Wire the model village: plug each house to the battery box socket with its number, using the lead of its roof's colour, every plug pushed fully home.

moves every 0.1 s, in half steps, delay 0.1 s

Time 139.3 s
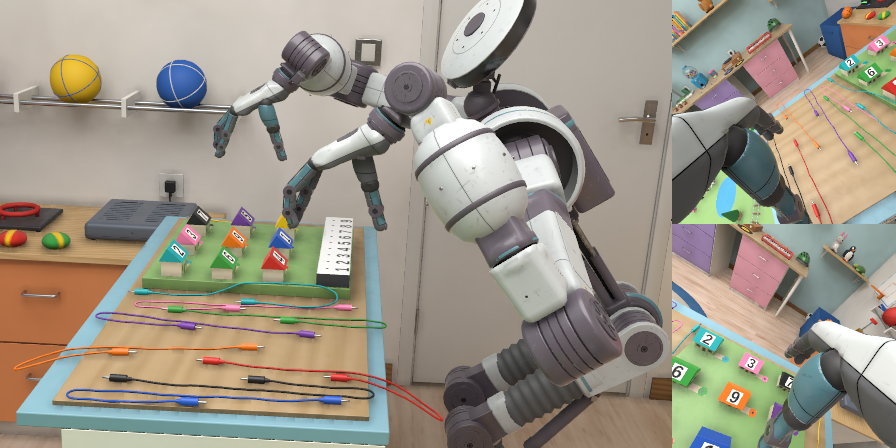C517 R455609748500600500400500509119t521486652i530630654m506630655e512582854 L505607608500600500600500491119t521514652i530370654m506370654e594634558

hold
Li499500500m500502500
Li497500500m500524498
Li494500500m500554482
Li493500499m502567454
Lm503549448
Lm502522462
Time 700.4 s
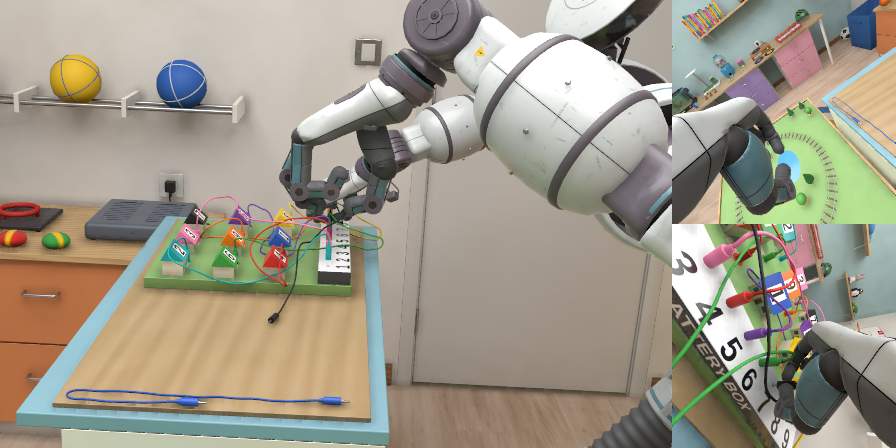C517 R501654771491581558401500485000t524545633i527572636m509556579e634572779 L504576501500600500600500492007t524462633i526422635m508446593e609574434

hold
hold
hold
hold
hold
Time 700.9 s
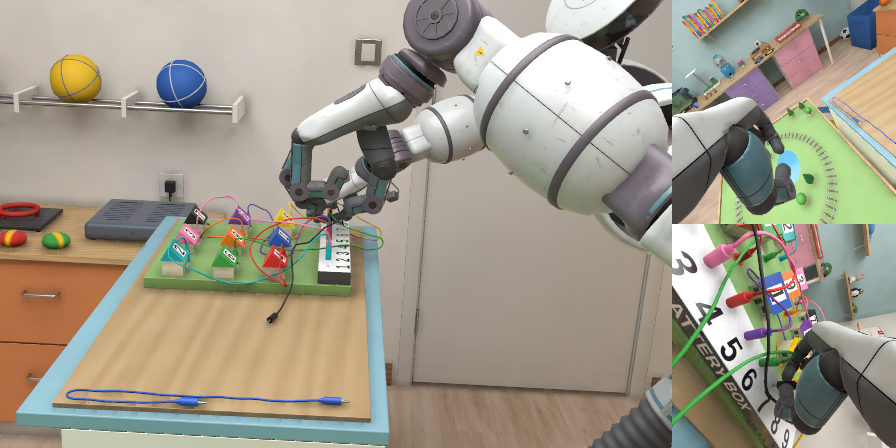C517 R501654771491581558401500485000t524545633i527572636m509556579e634572779 L504576501500600500600500492007t524462633i526422635m508446593e609574434

hold
hold
hold
hold
hold
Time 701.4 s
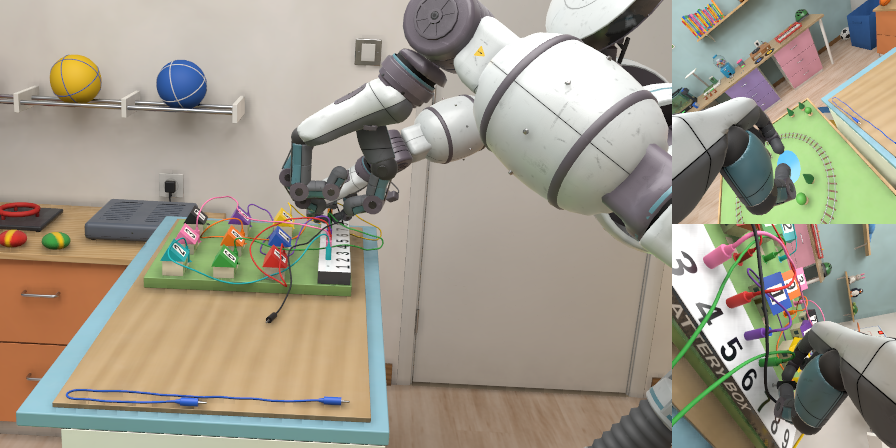C517 R501654771491581558401500485000t524545633i527572636m509556579e634572779 L504576501500600500600500492007t524462633i526422635m508446593e609574434

hold
hold
hold
hold
hold
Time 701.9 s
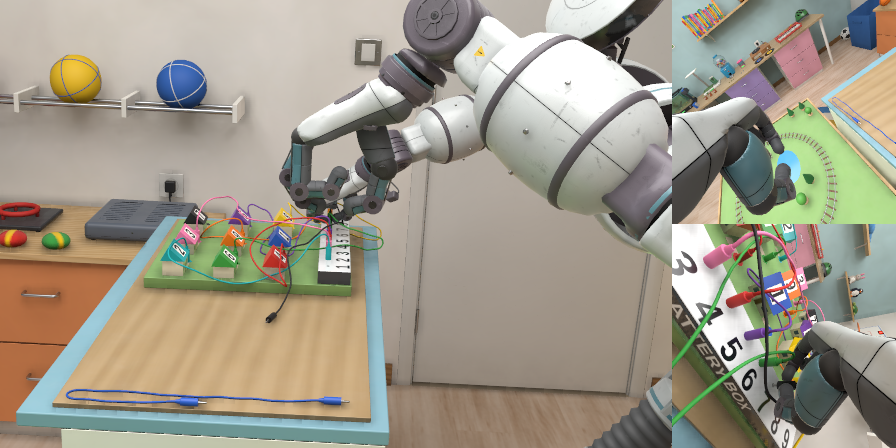C517 R501654771491581558401500485000t524545633i527572636m509556579e634572779 L504576501500600500600500492007t524462633i526422635m508446593e609574434

Rt502510495i502489494
R500504500t502516491i503483490m500500501
R502508500t503520489i504480487
R504514500i503479487
R504516500t504520489m500500499
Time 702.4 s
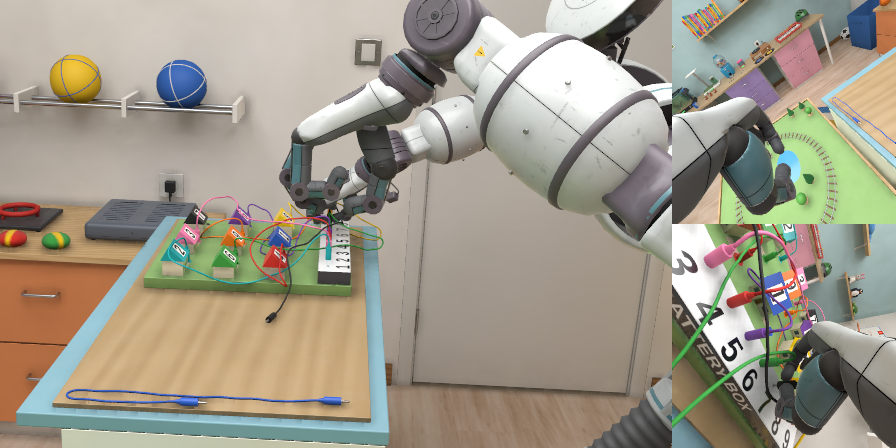C517 R501655771491581558401500485000t523545633i528572637m509556580e634572779 L504576501500600500600500492007t524462633i526422635m508446593e609574434

R504520502
hold
hold
R504510500
R504508502
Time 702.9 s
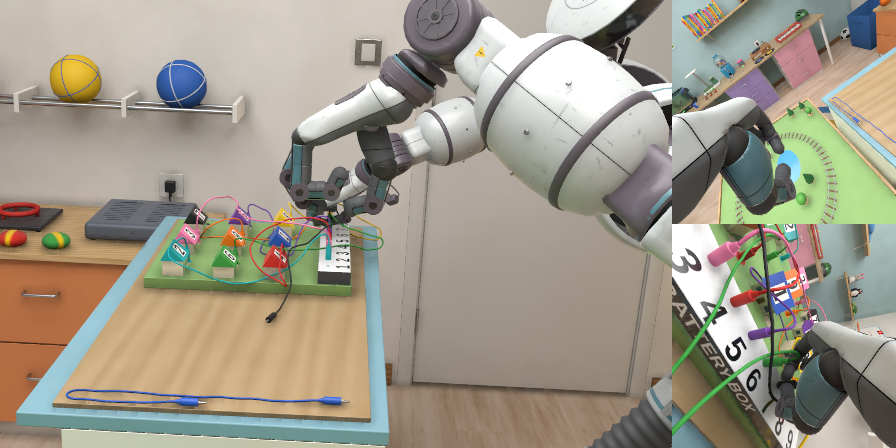C517 R501656771491581558401500485000t523546633i528572637m509556579e634572779 L504576501500600500600500492007t524462633i526422635m508446593e609574434

R504506502
hold
hold
Rt504518490i503480488m500500501
R504504500t502509495i501489493m500499506
Rt501498499i499500497m500499511
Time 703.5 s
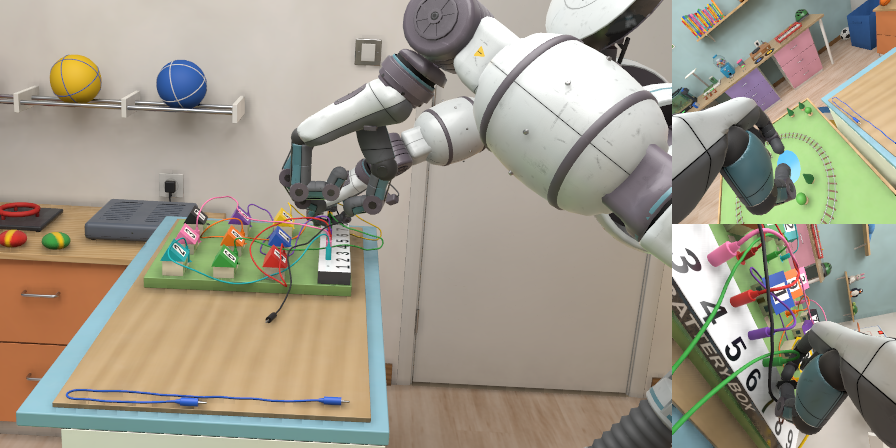C517 R501656771491581558401500485000t523546633i527572637m509556579e634572779 L504576501500600500600500492007t524462633i526422635m508446593e609574434

R502500502t501495500i500504498m500501510
R500488502t501494501i500504499m500501508
R498474502t500495501i499504500
R498466502t500498500i500501500m499499506
R498466504m500499503
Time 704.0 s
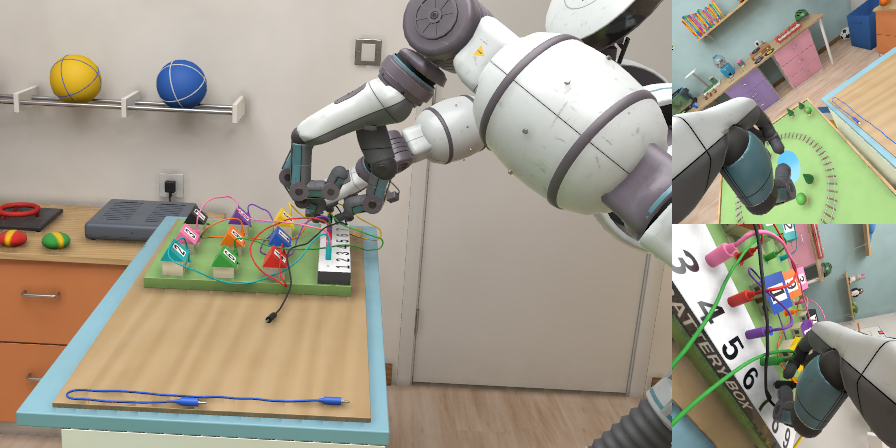C517 R501653771491581558401500485006t524540633i526577635m509555592e635572779 L504576501500600500600500492007t524462633i526422635m508446593e609574434

R498478502m500499501
Rm500500498
R500500500
Rm500500499
hold
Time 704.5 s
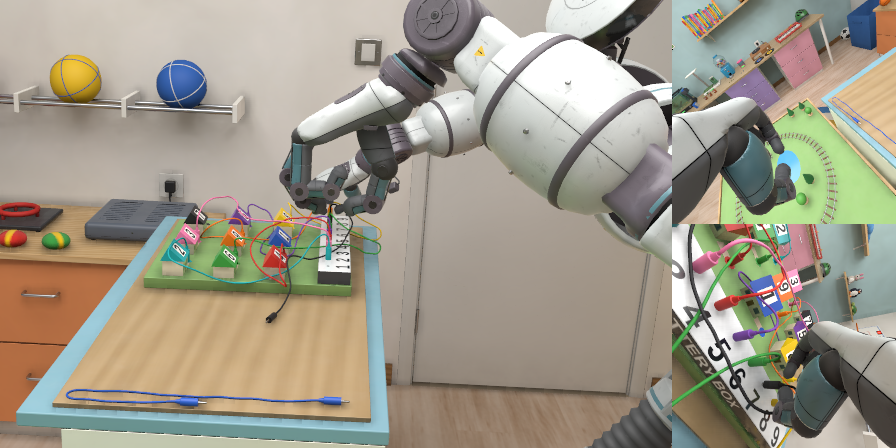C517 R501649772491581558401500485005t524540633i527577635m508554593e636571779 L504576501500600500600500492007t524462633i526422635m508446593e609574434

hold
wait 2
R497500508500498502500t500502500i500498500
R494500513t500505500i500495500
R497500512
R500502504i500495500
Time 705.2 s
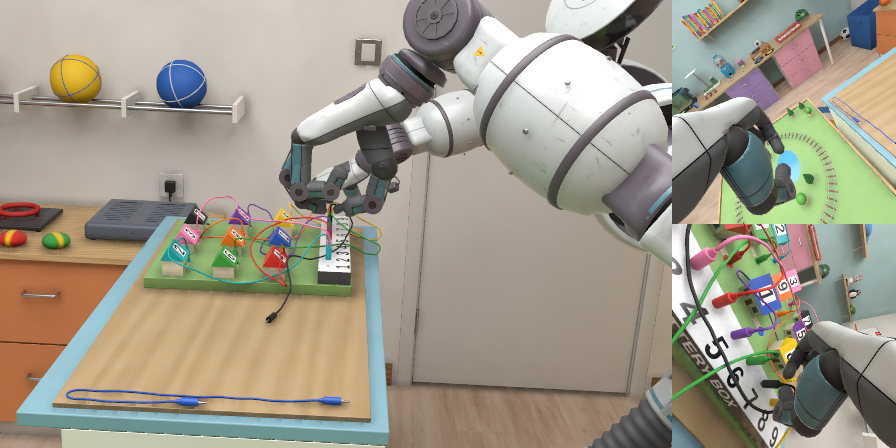C517 R500649773490581558401500484001t524543633i527574635m509554593e636571779 L504576501500600500600500492007t524462633i526422635m508446593e609574434

R500502500t500503500i500495500
Ri500495500
R500502500t500503500i500495500
R500504500t500504500i501495500
R500508498t500504500i500499500
